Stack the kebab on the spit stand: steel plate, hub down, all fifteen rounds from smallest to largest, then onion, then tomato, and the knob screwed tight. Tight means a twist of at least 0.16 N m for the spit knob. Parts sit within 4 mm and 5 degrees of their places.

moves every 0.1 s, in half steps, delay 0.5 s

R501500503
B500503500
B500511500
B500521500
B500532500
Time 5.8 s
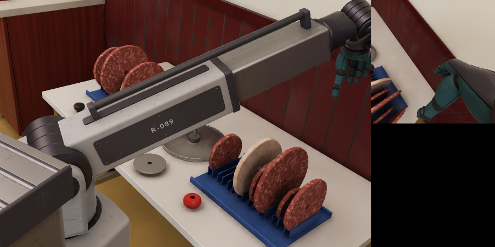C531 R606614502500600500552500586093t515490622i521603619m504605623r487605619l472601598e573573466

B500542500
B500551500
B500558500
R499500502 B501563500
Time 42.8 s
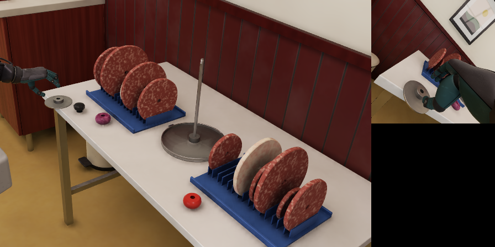C531 R377704640546585526568447550050t515515622i521580623m504580623r487580619l472581607e343667587

R483540485524498470500
R484544487524498470500
R484544487523498473500
R486542488519498476500
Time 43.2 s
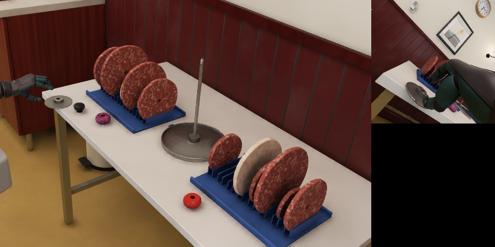C531 R372707637564566540553425540050t515515622i521580623m504580623r487580619l472581607e335683581

R490532493515498483500
R496520496510500489500
R499510497504500496500
R501506498502500496500
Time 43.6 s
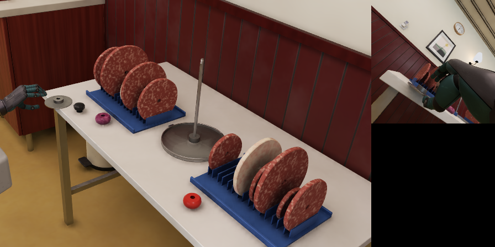C531 R368714634575542551534409525050t515515622i521580623m504580623r487580619l472581607e331704579

hold
hold
R513500509t500502500m500499500r500499500l501499500
R523500516t500505500i500496500m500495500r500496500l501496501
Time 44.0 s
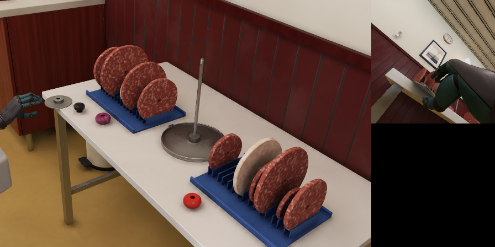C531 R365720632579525556521403514050t515515622i521580623m504580623r487580619l472581607e330718579

R529500519t500509500i500493500m500492500r500492500l500493501
R529500517t500511500i500490500m500490500r500490500l500490501
R529500517i500489500m500489500r500489500l500489501
R527500518t500508500i500494500m500494500r500495500
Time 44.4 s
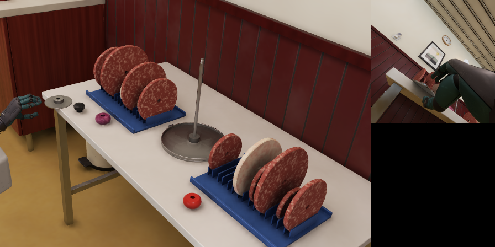C531 R365721632579523556519403514050t515515622i521580623m504580623r487580619l472581607e330720579

R527500518t500503500i500494500m500495500r500495500
R524500514t500503500l500501500
R518500509t500503498i500496499m500497499l500499500
Rt501513496i500492499m500496499
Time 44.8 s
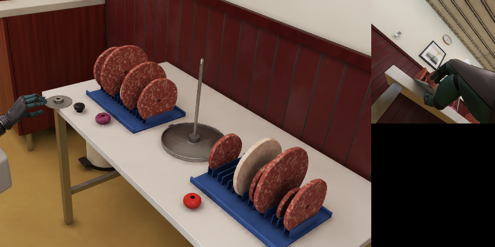C531 R370721635580523556519403514036t515523622i521574623m504573623r487573620l472575608e334720582

R502500501t500501500i500499500m500500499l499501500
Rm500501500l500501500
hold
Ri500502500
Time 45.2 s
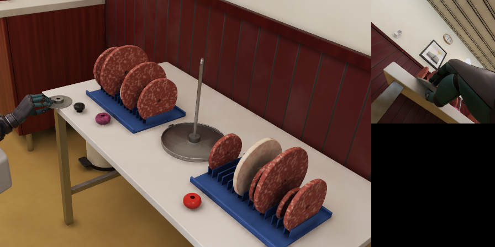C531 R375721639579524556519403514021t515529622i521566623m504565623r487566620l472567608e338720585

Rt500502500i500496499m500498500r500496500l500502500
Rt500504500i500495499m500496500r500495500
Rt500504500r500495500
Rt500504500i500499500m500496500r500494500
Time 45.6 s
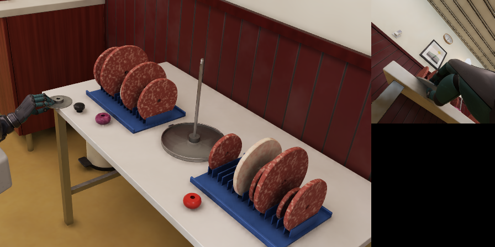C531 R376721639579524556519403514014t515534621i521562623m504563622r487565620l472568608e339720585

Rt500503500m500496500r500495500
Rt500503500m500496500r500494500
Rt500503500i500497499m500500501r500499500l501505499
Rt500504500i500496499m500501500
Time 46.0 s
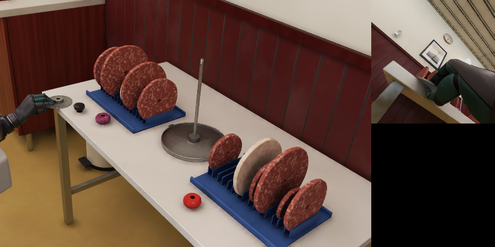C531 R376721639579524556519403514013t515533622i521560622m504562622r487562620l472569608e339720585

hold
Rt499504500i500506501l500502500
hold
Rt501511495i500498499m500496498r500497499l500496501
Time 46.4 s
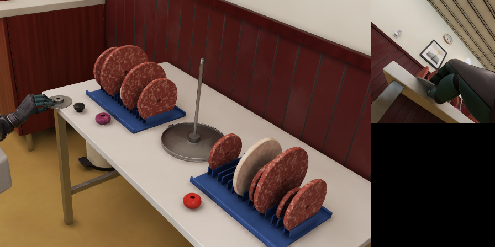C531 R376721639579523556519403514006t516538622i521559622m504558623r487557620l472570608e339720585

Rt503523487i500487497m500492497r501495498
Rt505532479i499481494m501489495r501493497l500497500
Ri499485495l500501500
Rt505531480i499485494m501489495
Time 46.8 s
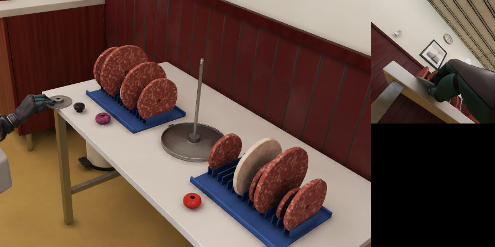C531 R376721639579524556519403514004t515541622i521560622m504559623r487558620l473575607e339720585

Ri500485495
hold
hold
hold
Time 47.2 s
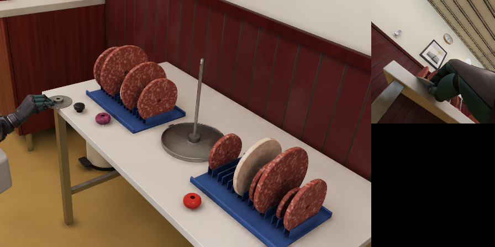C531 R376721639580523556519403514000t515544621i520557622m504558622r487557620l472571608e339720585

R501486498499500502500
R501470498498500504500
R499458497497500505500
R498454499499500506500
R498452499498500504500
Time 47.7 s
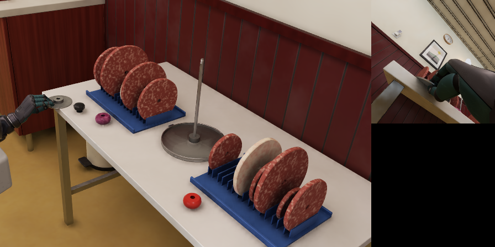C531 R376721639580523556519403514000t515543621i520557622m504557622r487557620l472573608e339720585

R499450497498500504500t504530481i500484494m500491496r500497499
R499450497498500504500
R502448496497500505500
R511436492497502510500
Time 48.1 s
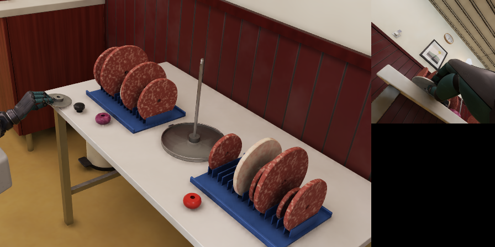C531 R376716639579526556521403515000t516544621i520557622m504556622r488555619l472573608e339715584

R523428480496506516500t502529482i498482493
R544426466495512527500
R566432455495514536500
R578446448495516540500
